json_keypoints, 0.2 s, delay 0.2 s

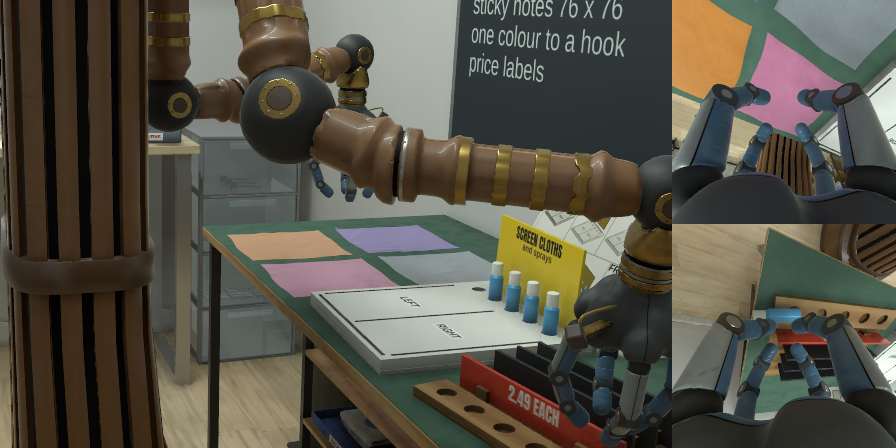R 421 -641 102, 2 22 -98, 43 88 20, 38, tips 0 -29 179, 29 0 179, 0 28 178, -28 0 178. L 470 329 178, 0 0 -100, 97 -26 0, 60, tips 0 40 179, 40 0 179, 0 -40 179, -40 0 179. Base. Camera -239 -1459 548, 35 91 -23, 94 -35 4
{"right": {"points": [419.4, -667.6, 218.7, 409.0, -666.9, 95.7, 433.8, -616.1, 107.5], "thumb": [0.0, -29.0, 179.0], "index": [28.7, -0.2, 178.8], "middle": [0.0, 28.3, 178.4], "ring": [-28.1, 0.2, 178.4]}, "left": {"points": [469.9, 328.7, 298.5, 508.7, 318.7, 178.5, 431.4, 339.5, 178.4], "thumb": [0.0, 39.8, 178.8], "index": [39.5, 0.0, 178.8], "middle": [0.0, -39.8, 178.8], "ring": [-39.5, 0.0, 178.8]}, "base": [0.0, 0.0, 0.000]}

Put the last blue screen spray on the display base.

{"right": {"points": [435.2, -693.0, 201.6, 412.5, -681.4, 80.8, 438.6, -631.5, 94.5], "thumb": [0.0, -28.1, 178.9], "index": [28.8, -0.2, 178.7], "middle": [0.0, 28.6, 178.3], "ring": [-28.4, 0.2, 178.5]}, "left": {"points": [469.9, 329.6, 298.4, 508.9, 319.4, 178.4, 431.4, 340.2, 178.3], "index": [39.9, 0.0, 179.0], "middle": [0.0, -40.1, 179.0], "ring": [-39.9, 0.0, 179.0]}, "base": [0.0, 0.2, 0.000]}
